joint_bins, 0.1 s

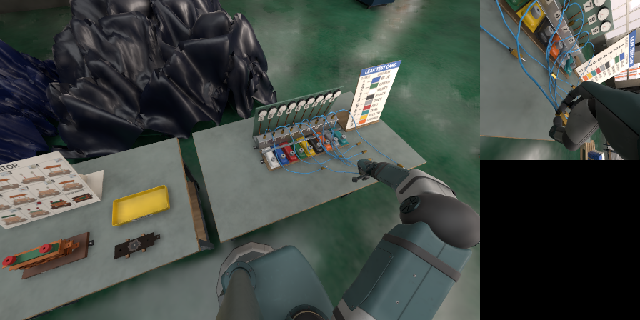R joints -31 60 76 5 -40, 670 352 891, 32 -26 -91, 47 88 -9, 3, tips 18 34 107, 19 58 106, 6 45 62. Torso joints 708. Base. Head 70 60. Camera -37 236 1643, 17 47 -87, 94 -34 0

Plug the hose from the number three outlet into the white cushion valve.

128 128 128 128 128 0 128 128 128 128 128 128 128 128 128 128 128 128 128 128 128
